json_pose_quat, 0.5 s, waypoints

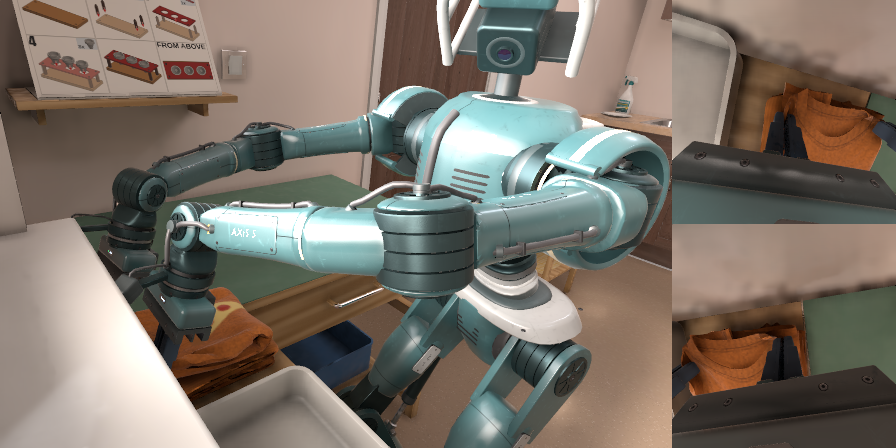R 642 -115 82, 29 18 -94, 33 -94 -7, 3. L 582 28 84, 31 4 -95, 28 -96 5, 4. Base. Camera 585 549 516, -40 -83 -39, -91 41 7
{"right": {"position": [0.642, -0.115, 0.082], "rotation": [0.065, -0.971, -0.162, -0.162], "gripper": 0.003}, "left": {"position": [0.582, 0.028, 0.084], "rotation": [0.004, 0.977, 0.145, 0.159], "gripper": 0.004}, "base": [0.000, 0.000, 0.000]}

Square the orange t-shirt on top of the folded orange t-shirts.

{"right": {"position": [0.645, -0.116, 0.072], "rotation": [0.064, -0.970, -0.162, -0.167], "gripper": 0.000}, "left": {"position": [0.585, 0.030, 0.075], "rotation": [0.006, 0.976, 0.146, 0.161], "gripper": 0.000}}
